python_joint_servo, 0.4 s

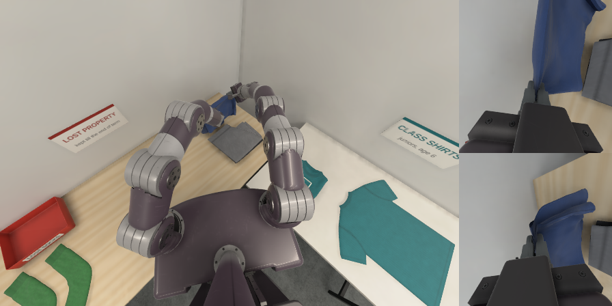R joints 6 68 19 36 70 33 -3, 761 -153 1004, 66 44 -61, -51 -34 -79, 8. L joints -29 49 28 67 77 -34 -125, 648 8 998, 77 20 -60, -53 -33 -78, 8. Torso joints 802. Base. Camera 9 -13 1659, 47 -9 -88, -18 -98 0
right.servo_j([0.108, 1.178, 0.339, 0.621, 1.215, 0.567, -0.055])
right.gripper.move(0.008)
left.servo_j([-0.498, 0.847, 0.492, 1.173, 1.351, -0.591, -2.180])
left.gripper.move(0.008)
torso.move(0.802)
base.move(0.000, 0.000, 0.000)

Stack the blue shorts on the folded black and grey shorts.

right.servo_j([0.136, 1.148, 0.474, 0.595, 1.342, 0.559, -0.220])
right.gripper.move(0.006)
left.servo_j([-0.540, 0.885, 0.544, 1.154, 1.299, -0.634, -2.074])
left.gripper.move(0.005)
